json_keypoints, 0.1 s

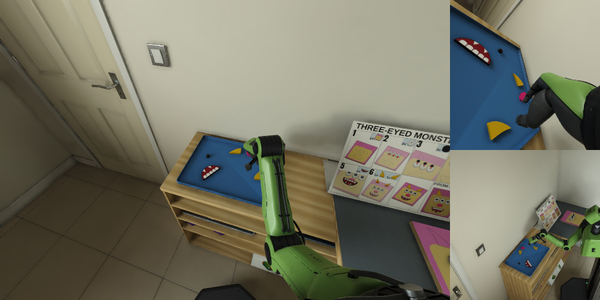R 590 -190 94, 13 -31 -94, 93 36 1, 19, tips 15 23 125, 15 71 126, 7 44 74, -10 40 66. Base. Head -7 46. Camera 130 -10 638, 69 -8 -72, -12 -99 0
{"arm": {"points": [574.5, -152.4, 207.3, 571.4, -197.1, 94.3, 608.0, -182.9, 94.5], "thumb": [14.8, 23.0, 124.6], "index": [14.9, 70.6, 125.6], "middle": [6.6, 43.9, 74.4], "ring": [-9.8, 39.9, 65.9]}, "base": [0.0, 0.0, 0.000], "head": [-0.116, 0.799]}

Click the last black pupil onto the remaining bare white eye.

{"arm": {"points": [574.3, -151.9, 207.3, 571.4, -196.6, 94.3, 607.6, -182.7, 94.5], "thumb": [14.5, 23.5, 124.3], "index": [14.8, 70.6, 125.6], "middle": [6.6, 44.0, 74.4], "ring": [-9.8, 39.9, 66.0]}, "base": [0.0, 0.0, 0.106]}
